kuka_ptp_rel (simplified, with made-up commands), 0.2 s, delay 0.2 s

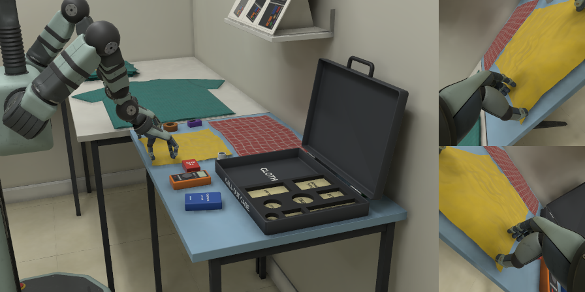R joints 136 8 38 128 42 22 17, 460 -101 826, 3 0 -100, 100 -1 3, 50, tips 11 8 103, 19 71 108, 3 70 106, -10 70 102. L joints 147 -7 20 130 18 21 20, 455 109 827, 2 -1 -100, -100 1 -2, 50, tips 11 -8 104, 20 -70 106, -1 -71 104, -11 -70 102. Torso joints 614. Base. Camera 144 -1671 1484, 29 88 -37, 95 -32 -2

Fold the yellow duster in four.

R: PTP_REL {A1 -0.08, A2 -0.02, A3 -0.04, A4 -0.13, A5 -0.05, A6 0.00, A7 -0.08}
R: GRIP(48.6)
R: SET_index({index_x -0.9, index_y -3.7, index_z -1.1})
L: GRIP(50.3)
